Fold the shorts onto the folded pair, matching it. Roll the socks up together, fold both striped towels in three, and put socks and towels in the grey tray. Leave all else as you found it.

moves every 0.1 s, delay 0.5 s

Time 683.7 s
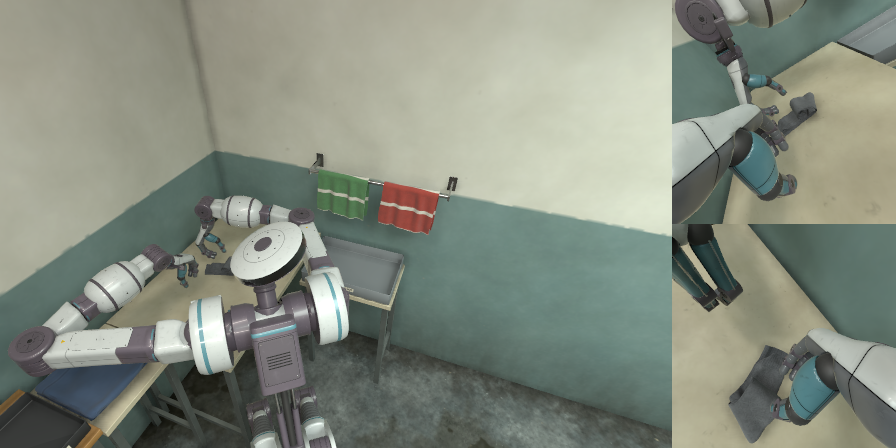C536 R358799597545589498411545506045t521525653i530591655m506590654e468747584 L340794545500600500482500402044t522474653i530410655m506409654e277745420

R522501497501505517500
R520502496502505517500
R518506496502504515500
R515508496502503512500
R511507497501502509500
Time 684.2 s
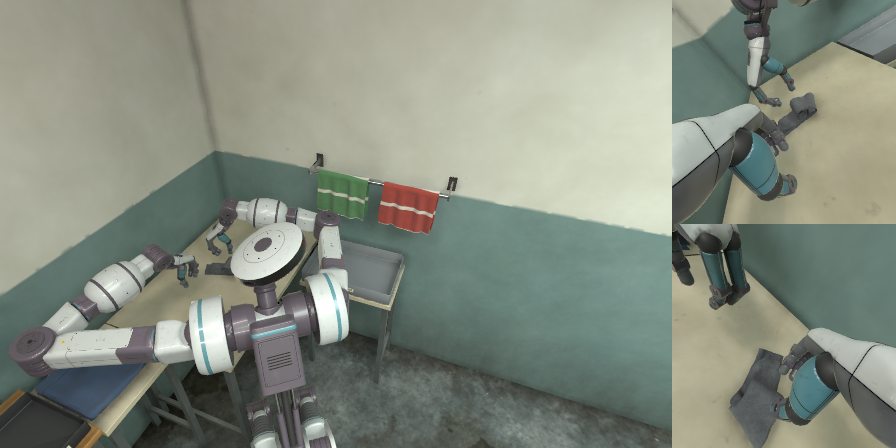C536 R366798597518598498403518515045t521525653i530591655m506590654e491753588 L340794545500600500482500402044t522474653i530410655m506409654e277746420

R508505498501501506500
R504503499
R501502499500500501500
hold
hold
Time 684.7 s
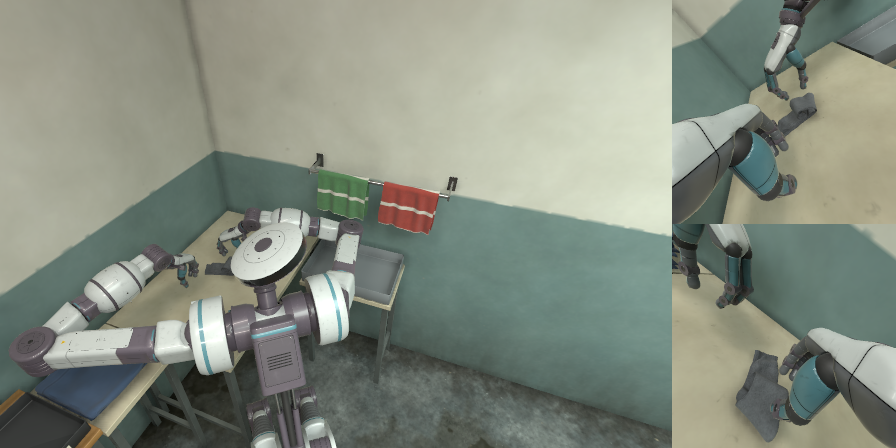C536 R374800595490599503403490523045t521525653i530591655m506590654e516764586 L340794545500600500482500402044t522474653i530410655m506409654e277746420

R502501499500502501500t500499500i500501500m500501500
R505502497500503502500
R508505496501505503500
R509507495502506505500
R509511494502508506500
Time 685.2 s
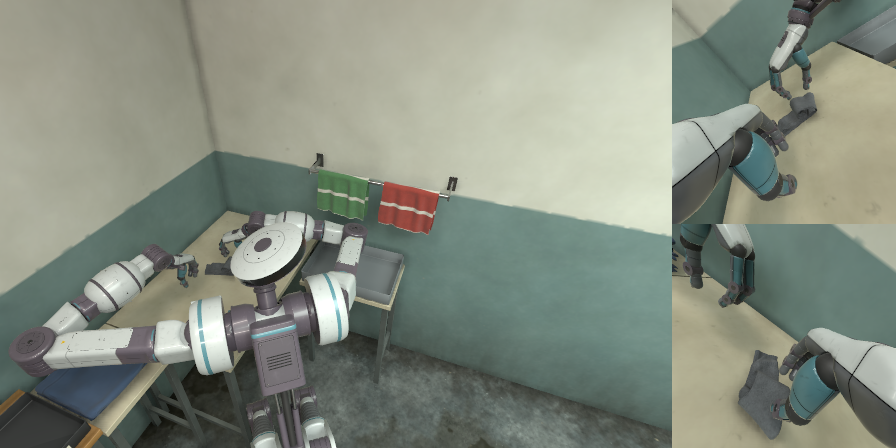C536 R376801594486599503404486523045t521525653i530591655m506590654e522767584 L340794545500600500482500402044t522474653i530410655m506409654e277746420

R508513495503509507500
R505515495503509507500e513520491
R503516497503509507500e510522491
R500516499502506506500
R497515501501502504500
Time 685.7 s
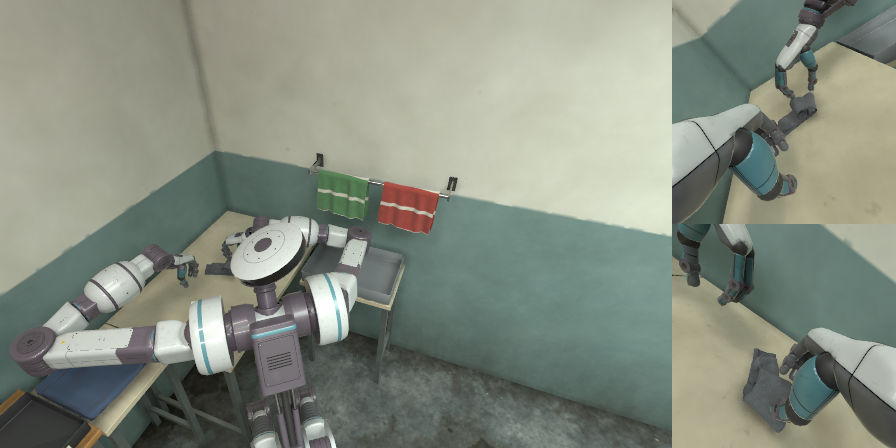C536 R379803592480598507407479531047t521525653i530591655m506591655e527771582 L340794545500600500482500402044t522474653i530410655m506409654e277746420

R496511502501500502500
R496508501501500501500
R498504500
hold
hold
